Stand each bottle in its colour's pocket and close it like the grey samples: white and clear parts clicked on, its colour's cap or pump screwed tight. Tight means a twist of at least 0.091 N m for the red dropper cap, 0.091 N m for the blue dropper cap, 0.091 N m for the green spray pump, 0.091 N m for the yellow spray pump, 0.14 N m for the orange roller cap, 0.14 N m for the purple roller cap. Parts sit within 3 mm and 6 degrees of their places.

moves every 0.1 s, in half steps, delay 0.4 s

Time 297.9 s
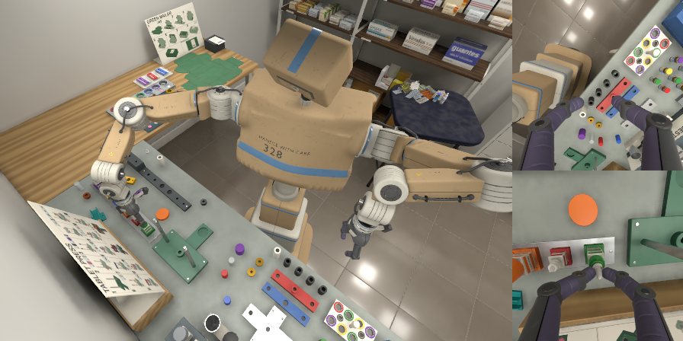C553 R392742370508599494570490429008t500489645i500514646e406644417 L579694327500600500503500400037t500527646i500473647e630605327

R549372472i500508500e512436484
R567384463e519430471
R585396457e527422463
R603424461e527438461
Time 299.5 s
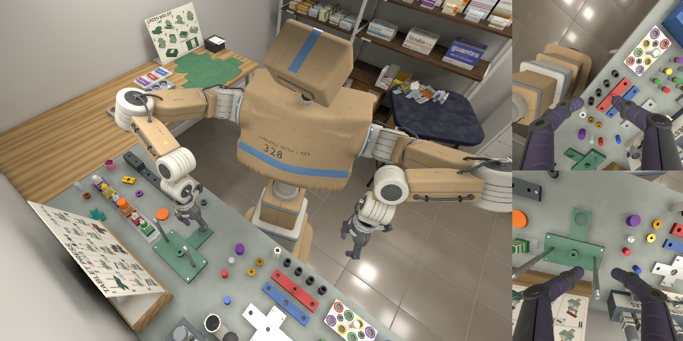C553 R458706345504600496591495459037t500473645i500526646e423617391 L579694327500600499503499400037t500527646i500473647e630605327

R543614452500454502500
R530624468500458502500
R519620480498464502500
R510600490498472502500e543586489
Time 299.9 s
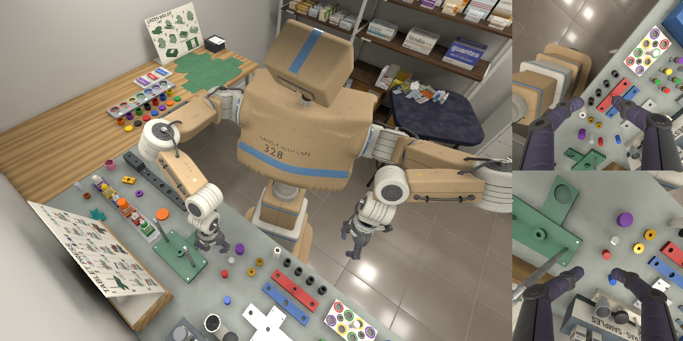C553 R474722330502600500600498492037t500473645i500526646e441625371 L579694327500600499503499400037t500527646i500473647e630605327

R503572497498482502500e527574498
R500538502
R497514503
R497500503
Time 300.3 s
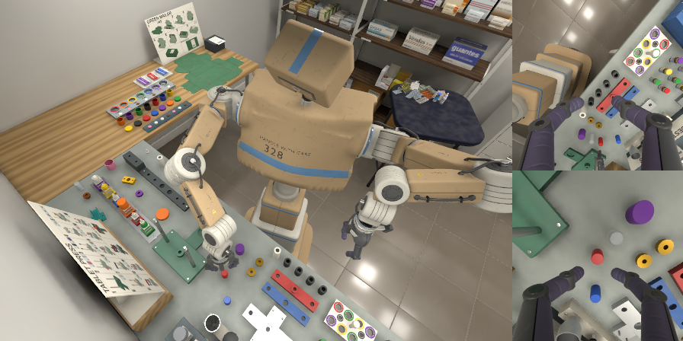C553 R479747323501600501598499520037t500473645i500526646e456643363 L579694327500600499503499400037t500527646i500473647e630605327

hold
hold
hold
R497498503
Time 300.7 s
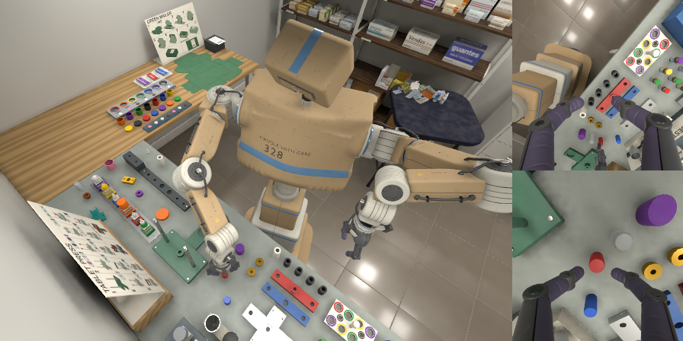C553 R480754322500600500597500525037t500473645i500526646e460652363 L579694327500600499503499400037t500527646i500473647e630605327

R495498505500498500500
hold
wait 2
R501512504
R503528505
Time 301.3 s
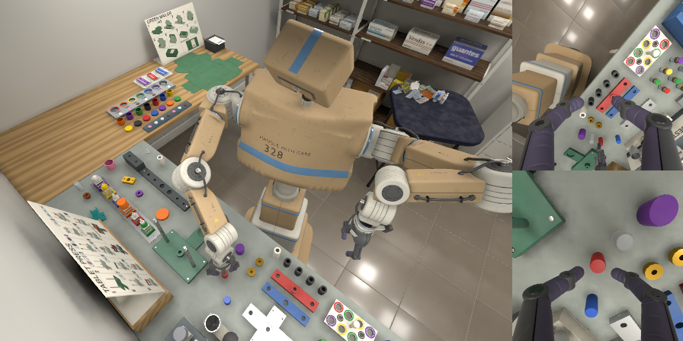C553 R479754323500600500597500525037t500473645i500526646e459652363 L579694327500600500503500400037t500527646i500473647e630605327

R501534504
R499528504t500504500i500496500
R499516504
Ri500496500
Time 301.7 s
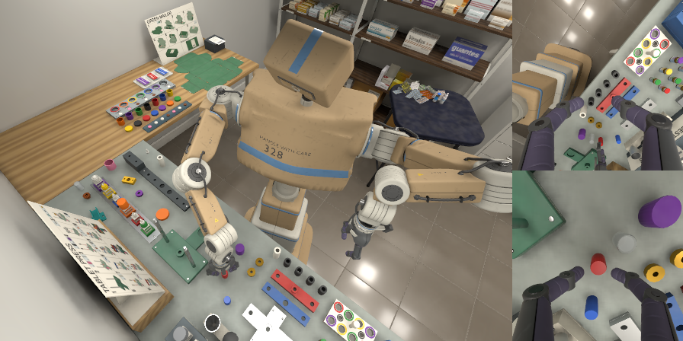C553 R479757323500600501597500526037t500473645i500526646e460654363 L579694327500600500503500400037t500527646i500473647e630605327

R499500504t500504500i500496500
Rt500504501i500496501
R499498504i500496501
Rt500504500i500495500
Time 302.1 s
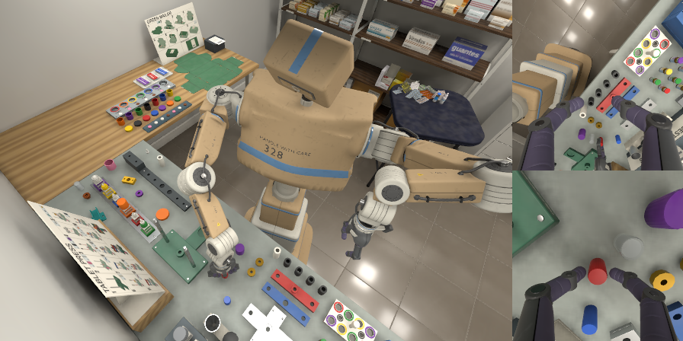C553 R479761323500600500597500526030t500477645i500523646e462658363 L579694327500600500503500400037t500527646i500473647e630605327

Rt500501499i500498499
R499492504t500505498i500493497
R499468504500498500500t500508497i500488495e487488503
R497438505500492500500t500510497i500485495
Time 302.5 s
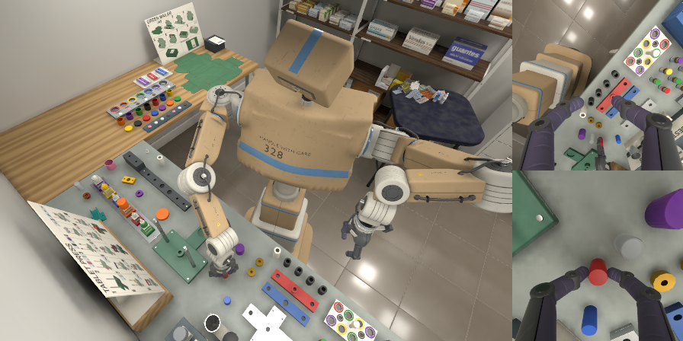C553 R479762323500600500597500526024t500480646i500520647e462658363 L579694327500600500503500400037t500527646i500473647e630605327

R491406514500478500500i500486495
R484386527500464500500
R472378543500450500500
R465388558500444500500
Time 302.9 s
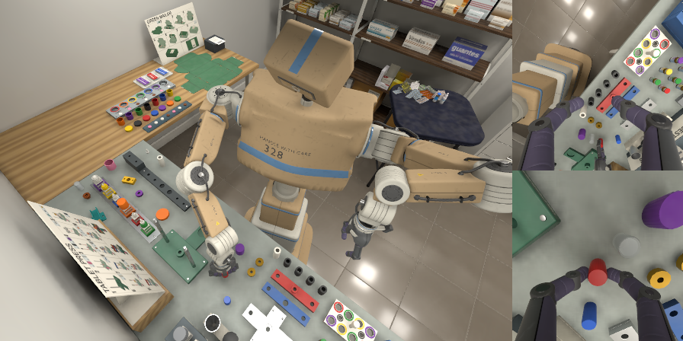C553 R480758323500600500596500527021t500481646i500518646e461657363 L579694327500600500503500400037t500527646i500473647e630605327

R456400572502438500500e431412542
R447412583502436500500e431418555
R438428589504434501500
R431442593504430499500
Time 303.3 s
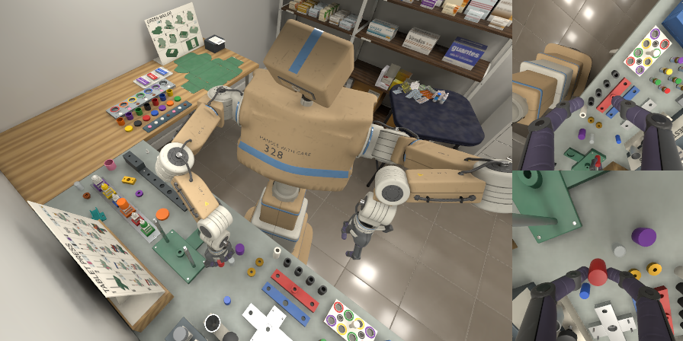C553 R476736328500600499586501552020t500482646i500518646e449641365 L579694327500600500503500400037t500527646i500473647e630605327

R422458594504430499500
R414472592502432500500
R405490590502432500500
R402502583502434500500
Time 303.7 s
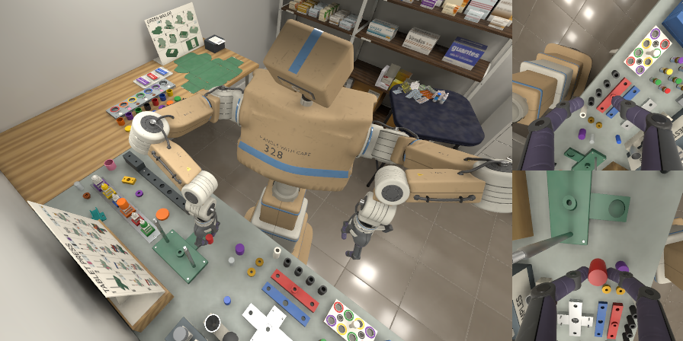C553 R465719345499600499554501584020t500482646i500518646e434624377 L579694327500600500503500400037t500527646i500473647e630605327

R397514578502438500500
R397522570502444500500
R390528562502452500500
R388528551502462502500
